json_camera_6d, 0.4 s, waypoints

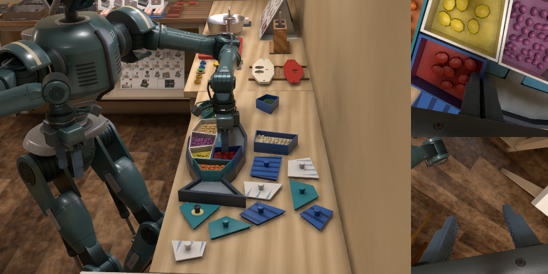R -329 75 1356, 5 89 45, 70 30 -65, 61. L 59 30 1682, 4 89 45, -3 -44 90, 3. Base. Camera 847, -4 -89 -45
{"right": {"position": [-0.329, 0.075, 1.356], "rotation": [0.714, -0.347, 0.608, 0.699, 0.296, -0.651], "gripper": 0.061}, "left": {"position": [0.059, 0.030, 1.682], "rotation": [-0.999, 0.050, -0.006, -0.027, -0.445, 0.895], "gripper": 0.003}, "base": [0.000, 0.000, 0.000]}

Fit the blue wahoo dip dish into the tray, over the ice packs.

{"right": {"position": [-0.329, 0.075, 1.356], "rotation": [0.714, -0.347, 0.608, 0.699, 0.296, -0.651], "gripper": 0.061}, "left": {"position": [0.059, 0.026, 1.680], "rotation": [-0.999, 0.050, -0.005, -0.027, -0.444, 0.896], "gripper": 0.018}, "base": [0.000, 0.000, 0.000]}
